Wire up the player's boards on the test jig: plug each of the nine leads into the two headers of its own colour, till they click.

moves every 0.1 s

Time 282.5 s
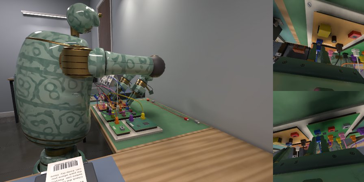C512 R488569480445579473543500410015e521510424 L459569509444579473543500410015e437499565

R500504500 L500504500
R499506500 L500506499
R500508500 L500508499
R500508500 L501508500
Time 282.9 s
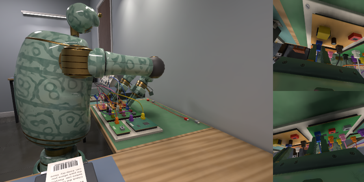C512 R488571480444579473543500410015e521511424 L460571509444578474542500409015e438500565

R500509500 L501508500
R500509499 L499509501
R499510497500500499500 L498510501
R499511498 L499512501
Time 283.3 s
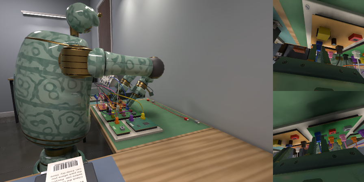C512 R488571480444578474543501410015e521511424 L460571509443578473542500409015e438500565

R500513499 L500511500
R500509499 L500508500
R500507499 L500506500
R500506499
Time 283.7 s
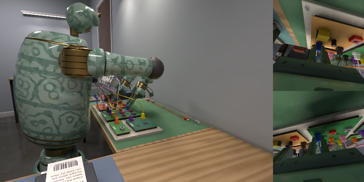C512 R488572480444578473543500410015e521512424 L460572509443578474543500410015e438500565

hold
hold
R500506499500500499510 L500506500500500499510
hold
hold
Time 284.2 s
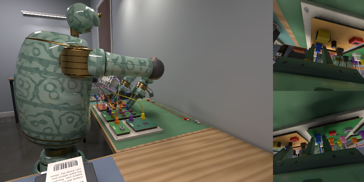C512 R488573480444578473543500410025e521513424 L460574509443578474542500409025e439501564

hold
R500496500 L500496500
R503493502 L503493501
R507485503 L507485503
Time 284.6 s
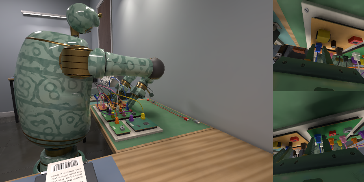C512 R488572480444579473543500410025e521512424 L460572510444578474543500409025e438500565

R512475503 L512476505
R518468503500501498504 L517469506501499499505
R523466502501503497500 L523467507502497497500
R528470499502507494500 L527470509503494494500
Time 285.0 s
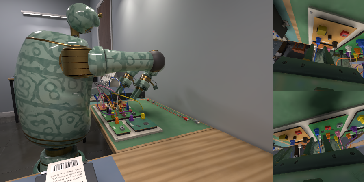C512 R496560481446580475541500409029e521503424 L467560512446580473544500410030e439493563

R531477497503511490500 L530476509505489491500
R533483496504515486500 L533483510508485488500
R535488495504518483500 L534489511510483486500
R536493493503519482500 L534492511511482485500
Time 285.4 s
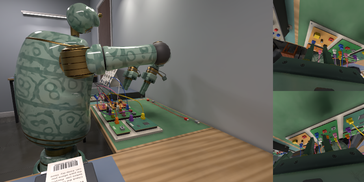C512 R508553480456589488525499403029e525495414 L479553517462589473559501419030e437488563

R537496492502520482500 L535495512512481485500
R537497492501520481482 L535497513513481486500
R537499491500519481500 L535499514515481487500
R536501490498518482500 L535501516516481488500
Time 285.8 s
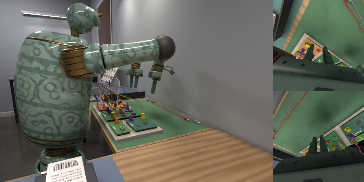C512 R524551478480598500495499400011e527491405 L494551522487598484579501439030e438486562

R536504488497519483500 L535503517517480489500
R535506487495519482500 L533506517517480491500
R535508486494519482500 L531509517518481492500e522495482
R534509486492520482500 L527511517518482493500e524495479
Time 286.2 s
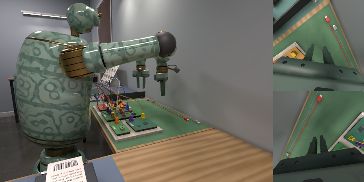C512 R540553473506600497467499406011e527488403 L509553530502600508594501465030e446484557

R532512484491520483500 L524513517519482494500
R529516483490520483500 L521517516519481496500
R527519483488520484500 L518520516519481497500
R525522483487520485500 L514522516519482499500
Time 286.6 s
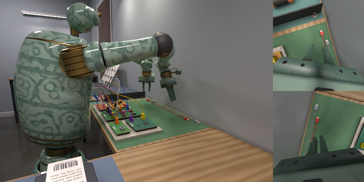C512 R555560465529593476437499422011e525489411 L520560538501592538600501495030e457485546

R521524485487519487500 L511524516518483500500
R517524487488517489500 L508525514516485501500
R513523489489514491500 L505524512514487501500
R508519492492510493500 L502519508510490501500
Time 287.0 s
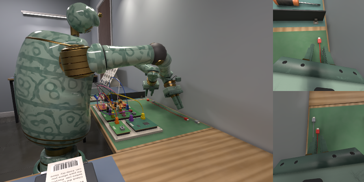C512 R563569460534582455421499439011e521498423 L524569544490582556599501516030e468494534

R504513495495506496500 L500512504506495501500
R501506497498503498500 L499506502503498500500
hold
R500500500
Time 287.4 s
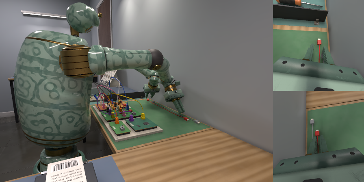C512 R565574458534577447416500446011e519502427 L524574546485577562597500524030e470498530

hold
hold
R503509499498500499500 L498505507508500502500
R506517497497500498500 L497510514515500504500e506520487
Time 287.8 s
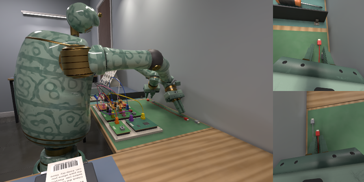C512 R565575458535577446416500446011e519504428 L524575547484575565597500524030e471499529

R505519497496500498500 L497513515515500504500
R503513498497500498500 L497512512512500502500
R500505498 L497510508507500501500
L498508504
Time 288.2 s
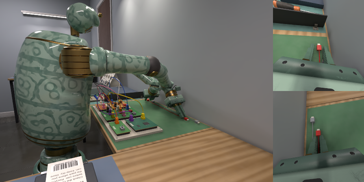C512 R567581457537573443416500446011e517509430 L522580552481562576597500524030e473508525

L499505502
R500500499500500500518
hold
hold
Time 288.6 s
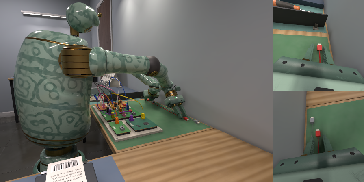C512 R567581457537574443416500446029e517509430 L522581553481561577597500524030e473509524

hold
R500500499499500500500
R501500495496500498500
R502500490493500495500
R504499487491500494500
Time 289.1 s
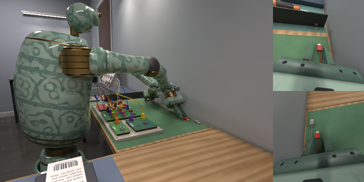C512 R567581455540568438416500446029e516510431 L522581553481561577597500524030e473509524

R505500488491500495500
R504501493494500497500e498510502
Re500508498
R501502499
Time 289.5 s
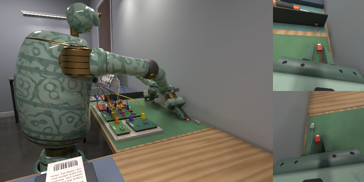C512 R569581452543562434416500445028e515513432 L522581553481561577597500524030e473509524

R501502499500500500500
hold
R500502498500500500471 L500502501500500500470
hold
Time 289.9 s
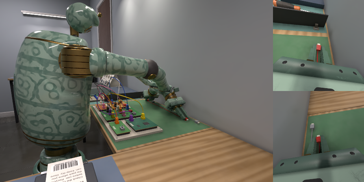C512 R569581452543561434416500445015e515513432 L522581553481561577597500524015e473509524

hold
hold
hold
hold
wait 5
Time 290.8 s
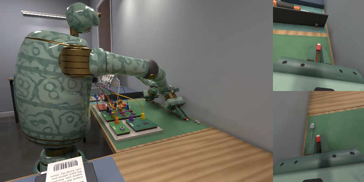C512 R569581452543561434416500445015e515513432 L522581553481561577597500524015e473509524

R500496500502498501500 L500495499497503499500
R498487501505495503500 L500487497493506499500
R494472504509491507500 L498473494488509499500
R490462506512487510500 L496462489484513499500
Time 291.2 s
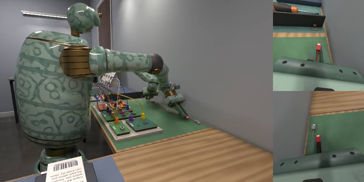C512 R568576453544568441421499439015e520504425 L522576552488568572599501516015e470500531

R487455508514484513500 L495455486480517499500
R484453510514482515500 L495454484478518500500
R480454512514481516500 L494454481477519502500
R475456513513480517500 L491456478477519503500
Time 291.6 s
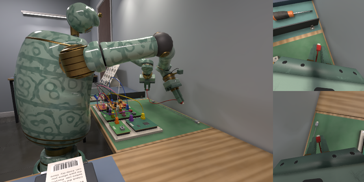C512 R561557457540586468439499421015e525486407 L520557545504587549599501489015e456483547

R469459513512480519500 L487459475478519505500
R464462513511480520500 L484462472478519507500
R458467513510480521500 L479467469479519508500
R452473513508480522500 L475473466480519509500
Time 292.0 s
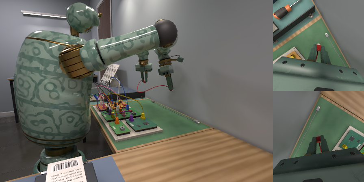C512 R546541462520598492465499406015e526479395 L514541533507598518592500462015e445477554

R447480513506480522500 L471480464481518511500
R444488512505480522500 L468488462481518512500
R442497510503480523500 L467497462482518513500
R443505509501480524500 L466505463484518514500
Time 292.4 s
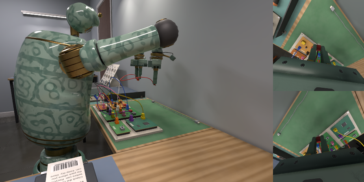C512 R523535466490599500494499400015e526481394 L502535517493599491579500439015e442477557

R444514508499480524500 L466513465485518516500
R447522507498480524500 L467521468485518517500
R454530505497480523500 L470530473485518518500
R463538502496481521500 L475537478487518518500
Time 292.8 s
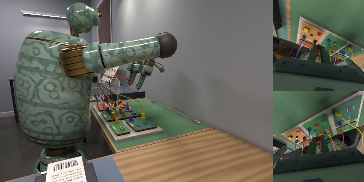C512 R501544469459590489524499403015e527491403 L488543504466591475560501420015e447485556

R473544500496484517500 L482543485490515515500
R482546500496488513500 L488546490493512512500
R490542500497492508500 L493542495496507507500
R496534499499496504500 L496534498498503503500
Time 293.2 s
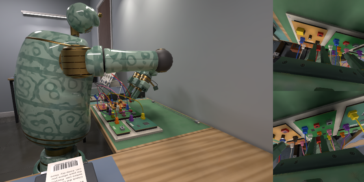C512 R493562469445579474542500409015e526505412 L483562499445579473544500410015e455498552

R499522499500499501500 L498521499499501501500
R500511500 L499510499
L500503500
hold
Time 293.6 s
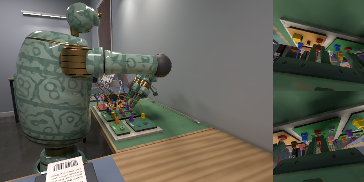C512 R493569469444579473543500410015e526508413 L483568499444579473543499410015e456501551

hold
hold
hold
hold
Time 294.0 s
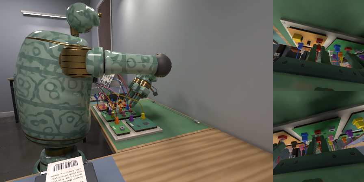C512 R493569469444579473543500410015e526508413 L483568499444579473543499410015e456501551

hold
R499502499 L499501500500501500500
R499504498 L499503500
R500504498 L499504500
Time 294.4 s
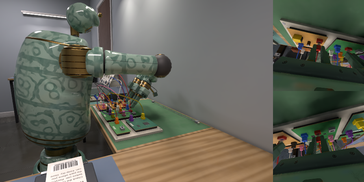C512 R493569469444579473543500410015e526509413 L482569499444579473543499410015e456502551

R500504499 L500504500
R500506500 L500506500
R499508500 L500508499
R499508500 L500508500
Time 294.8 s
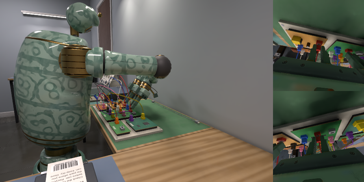C512 R493571468444578473543500410015e525510413 L483570499444578473543499410015e456503551

R500509500 L500508500501500499500
R499509499 L499508500
R499510497 L498508501
R499511498 L498510501
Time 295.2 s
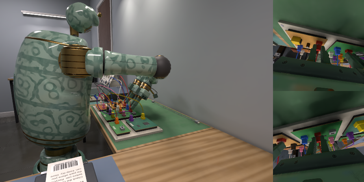C512 R493572468444578474543501410015e526510413 L483571499444578473543499410015e456503551

R499511499 L499512501
R499508499 L499510500
R499507499 L499506500
hold
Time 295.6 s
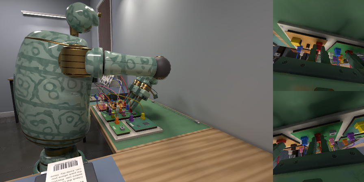C512 R493572468443578473543500410015e525511413 L483572499444578473543500410015e457504551

hold
hold
R499506499500500498510 L499506500501500499510
hold
